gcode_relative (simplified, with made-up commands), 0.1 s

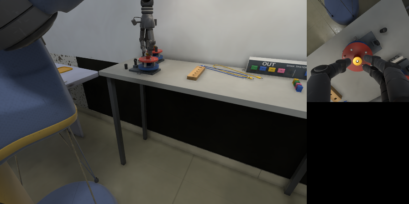R 665 32 974, -1 1 -100, 39 92 0, 33, tips 0 -30 176, 15 25 178, -15 24 178. Base. Camera 30 -637 1152, 62 62 -48, 70 -71 -2

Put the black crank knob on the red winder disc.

G91 G1 X-2.7 Y6.8 Z2.6 A-0.2 B-0.4 C3.5 S32.7
M100 (thumb) 0.0 1.7 0.0
M100 (index) 0.0 -1.5 0.0
